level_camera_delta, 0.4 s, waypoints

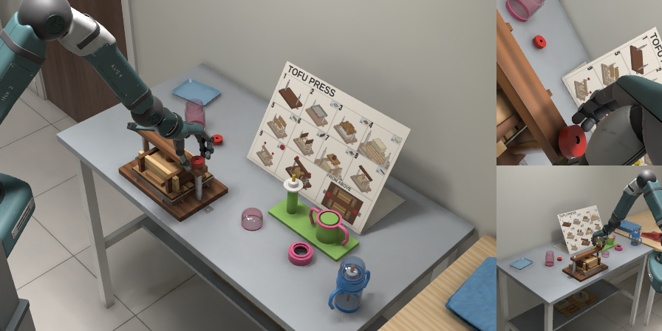R -122 1187 1421, 21 97 -15, 61 -1 79, 47, tips 15 16 124, 21 78 125, 4 78 125. Base. Camera 2137, 1 65 76, 100 -1 0

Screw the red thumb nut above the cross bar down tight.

R498501501488476482488t500507500i500494500m500496500 B500500500
